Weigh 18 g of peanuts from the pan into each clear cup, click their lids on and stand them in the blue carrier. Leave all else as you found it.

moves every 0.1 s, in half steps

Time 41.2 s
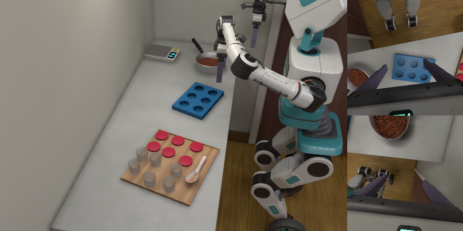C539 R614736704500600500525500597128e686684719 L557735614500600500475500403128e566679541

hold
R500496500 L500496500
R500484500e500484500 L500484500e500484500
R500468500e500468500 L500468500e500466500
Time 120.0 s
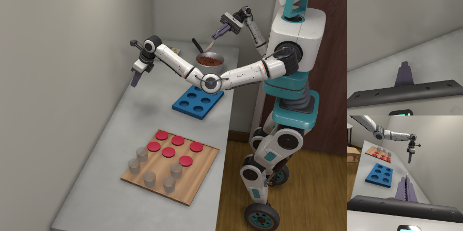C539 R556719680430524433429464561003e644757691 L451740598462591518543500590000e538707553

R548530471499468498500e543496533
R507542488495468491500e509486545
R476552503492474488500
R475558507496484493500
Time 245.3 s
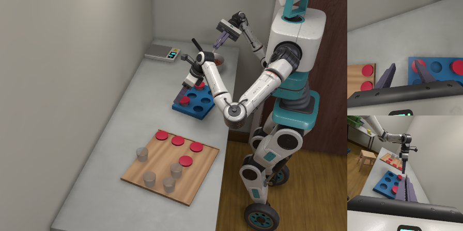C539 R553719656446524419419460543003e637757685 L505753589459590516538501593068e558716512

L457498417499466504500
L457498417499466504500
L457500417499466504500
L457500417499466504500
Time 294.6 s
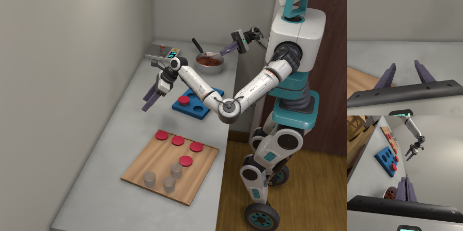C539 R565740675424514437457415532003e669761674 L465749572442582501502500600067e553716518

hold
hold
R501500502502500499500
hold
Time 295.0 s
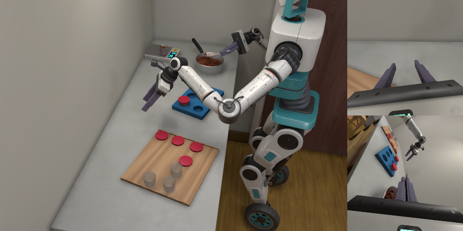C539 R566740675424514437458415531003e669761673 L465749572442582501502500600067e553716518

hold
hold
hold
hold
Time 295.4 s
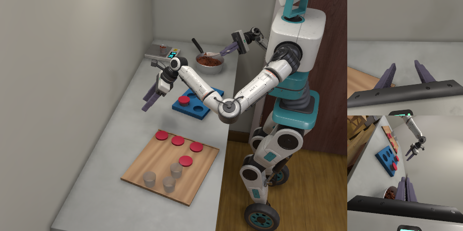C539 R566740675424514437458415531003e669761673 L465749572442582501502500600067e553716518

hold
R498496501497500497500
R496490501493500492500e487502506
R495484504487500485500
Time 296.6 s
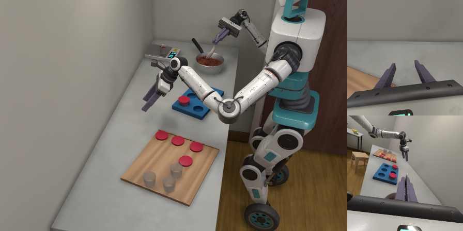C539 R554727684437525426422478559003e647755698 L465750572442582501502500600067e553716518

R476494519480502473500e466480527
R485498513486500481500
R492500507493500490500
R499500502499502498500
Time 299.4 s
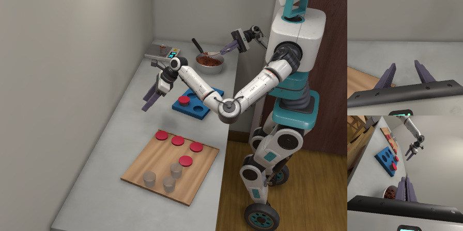C539 R566739677424515436456417533003e668761675 L465749572442582501502500600067e553716518

R501508498507498508500
R502506499
R500502500501500502500
hold
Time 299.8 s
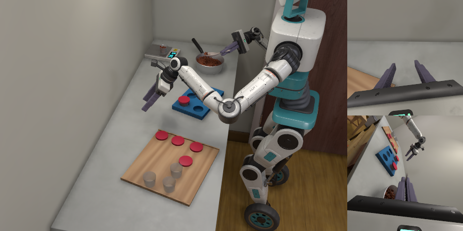C539 R566740677424514436458415531003e669761674 L465749572442582501502500600067e553716518

hold
hold
hold
hold
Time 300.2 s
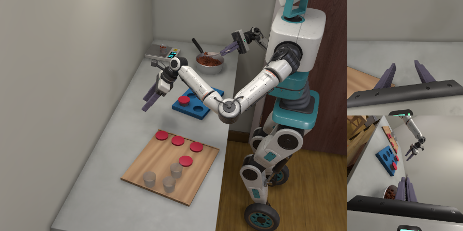C539 R566740677424514436458415532003e669761673 L465749572442582501502500600067e553716518

R500496500499500496500
R498490501495500491500
R494484502489500484500
R491476505481500478500
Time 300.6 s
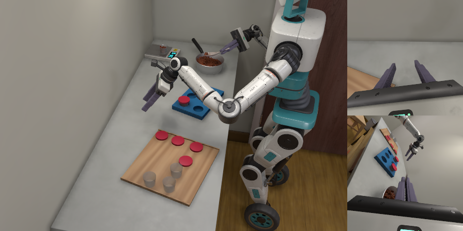C539 R565738677425516436453419535003e667761676 L465749572442582501502500600067e553716518

R486468508475500470500e461498545
R481464514470500461500e450494556
R472466519466500456500e441486567
R467468522466500454500e437480569
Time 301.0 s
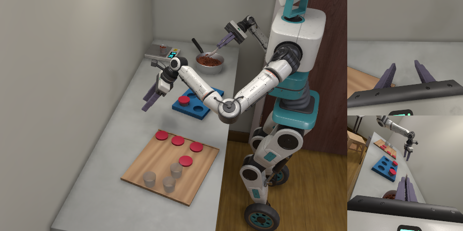C539 R560730680432523431431450552003e657759688 L465749572442582501502500600067e553716518

R466474525466500454500e438476560
R466482525467502458500e446476549
R471488521473502466500e456480536
R476494517480502473500
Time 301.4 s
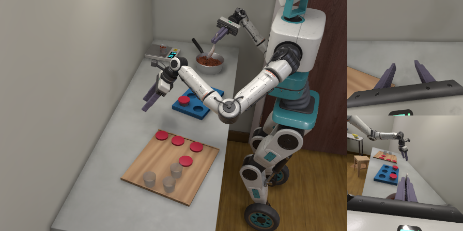C539 R553726685439526425421484559003e645754700 L465750572442582501502500600067e553716518

R482498511486502481500
R490498507493502490500
R500498500499502498500
R507500496504506505500
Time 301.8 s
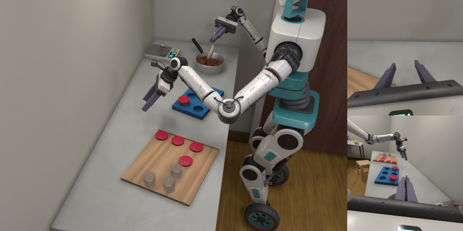C539 R552726686439527425421492561003e642752702 L465749572442582501502500600067e553716518

R514502490510510512500
R519502486513514517500
R522506483516518520500
R522514483518518520500
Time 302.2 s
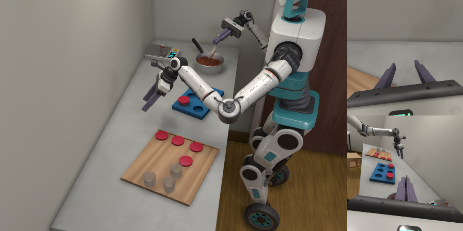C539 R556727683427525436431475568003e651757694 L465749572442582501502500600067e553716518

R514534490512512513500
R503554497
R498558501e522508467
R499550502502500499500e515504473
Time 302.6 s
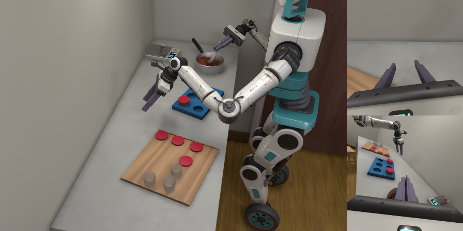C539 R557738682424524440435470570003e660760685 L465749572442582501502500600067e553716518

R500538500507500504500e515504479
R501528498514500511500
R507522494520500517500
R510516491523500522500
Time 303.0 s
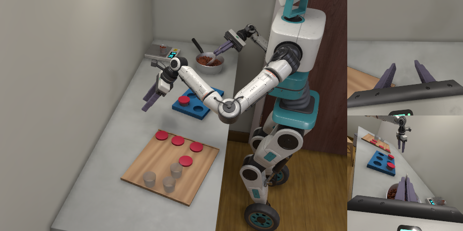C539 R558744681422523443439455565003e664761680 L465750572442582501502500600067e553716518

R511500488520500517500
R511478488514500513500
R508458491508500506500
R505450494503500503500
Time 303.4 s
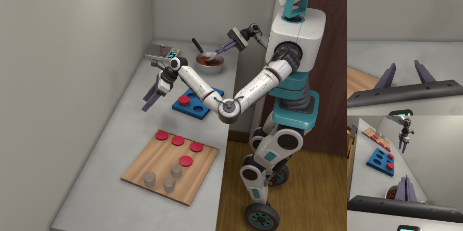C539 R560739679420522445443445561003e667761677 L465749572442582501502500600067e553716518

R505462490509500508500
R508482485515500516500
R510504483524500524500
R510520483529500529500e534498446
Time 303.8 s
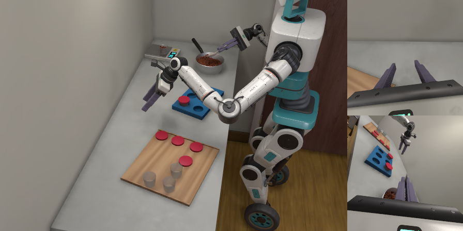C539 R561735677417519447450432554003e670760675 L465749572442582501502500600067e553716518

R508526485529500527500e530496447
R505522488523500520500
R502516493517500514500
R501510498511500509500
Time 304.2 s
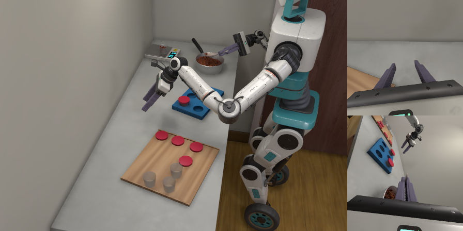C539 R563740674414514451463416540003e675760666 L465749572442582501502500600067e553716518

hold
hold
hold
hold
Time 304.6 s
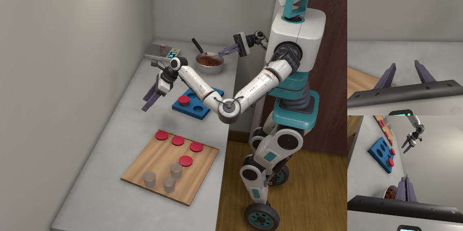C539 R563740674414514451464415539003e676759665 L465749572442582501502500600067e553716518

hold
R500496500497500497500
R498490501492500494500
R495484504486500487500
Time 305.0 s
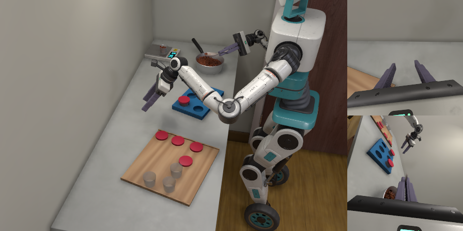C539 R562739674415515450461418542003e675760666 L465749572442582501502500600067e553716518

R492476509480500481500
R487468514471500473500
R482466518463500467500
R478466523458500462500
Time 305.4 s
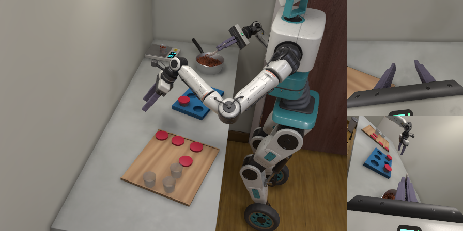C539 R560733677418520447448436556003e666761677 L465749572442582501502500600067e553716518

R473466529457500460500
R470472532458500462500e427486563
R469482530461500466500e435484548
R474490526468500470500e452484537
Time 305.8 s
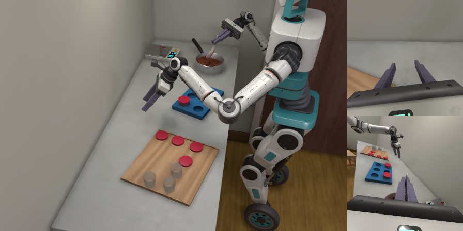C539 R553727683425525439434474571003e651758691 L465749572442582501502500600067e553716518

R479494521474502476500
R486496515483502484500
R492500509491500492500
R500500500498498499500
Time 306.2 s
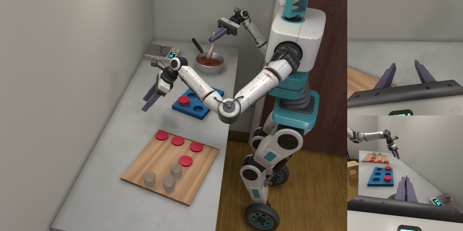C539 R550726687428526435432493573003e646756695 L465749572442582501502500600067e553716518

R508500493504496505500
R521500486510490512500
R529502479515484516500
R535506477518480520500
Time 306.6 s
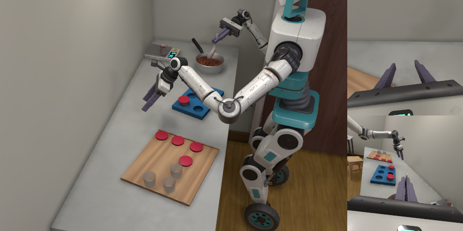C539 R555726683432525431427480565003e648756695 L465749572442582501502500600067e553716518

R535514477518480520500
R523536485512486511500
R508556493e522512475
R500558500501498502500e517512472
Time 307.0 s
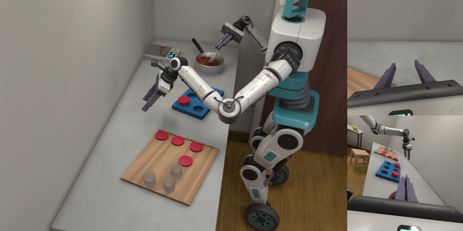C539 R559735680436524427424470557003e653758692 L465750572442582501502500600067e553716518

R497550503
R497536503506500507500
R498526501512502513500
R500520500516502520500
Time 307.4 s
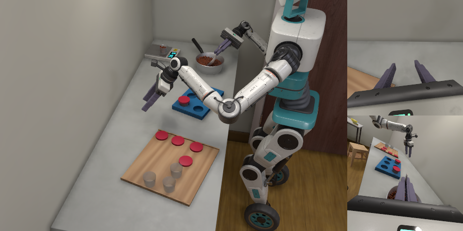C539 R559743681434524429427461556003e656759688 L465749572442582501502500600067e553716518

R505516496519500524500
R508500493516500520500
R510480491511500516500
R508458493
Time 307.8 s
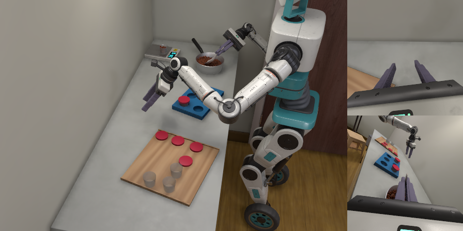C539 R560741679430522432433445551003e660760684 L465749572442582501502500600067e553716518

R507448496503500503500e486498508
R508462493507500510500
R511484488514498519500
R517504487520498527500
